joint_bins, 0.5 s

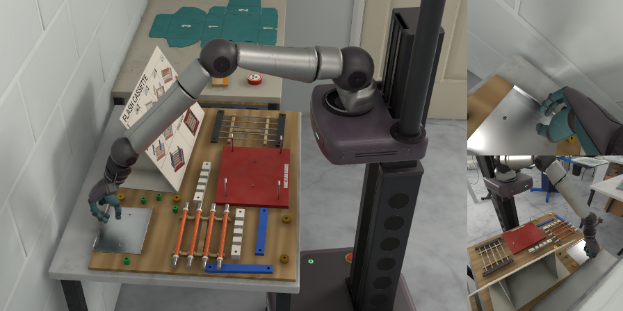R joints -2 80 11 52 -34 29 39, 731 80 58, -22 4 -97, 96 -17 -23, 20, tips 15 29 125, 23 65 125, 6 64 125, -10 40 66, -21 39 60. Torso joints 796. Base. Camera 482 1424 1345, -6 -77 -63, -100 9 -1

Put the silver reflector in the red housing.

130 145 137 93 132 145 114 53 128 128 128 128 128 128 128 128 128 128 128 128 128 128 128 128 128 128 128
